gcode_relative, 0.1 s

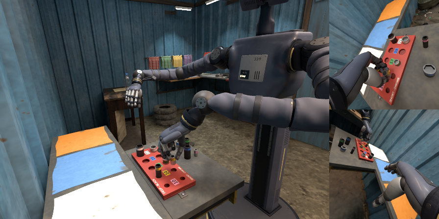R 527 -407 952, 20 28 -94, 53 77 34, 96, tips 15 -12 123, 21 106 124, 4 106 125, -13 107 122, -28 104 102. L 576 45 875, 0 0 -100, -76 65 0, 11, tips 15 -33 124, 24 -58 126, 6 -61 125, -10 -43 56, -22 -42 50. Base. Camera 850 501 1207, -46 -84 -29, -87 50 -5

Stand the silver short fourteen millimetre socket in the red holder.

T2 G91 G1 X-0.4 Y0.7 Z-5.1 A0.0 B0.0 C0.0 S0.0
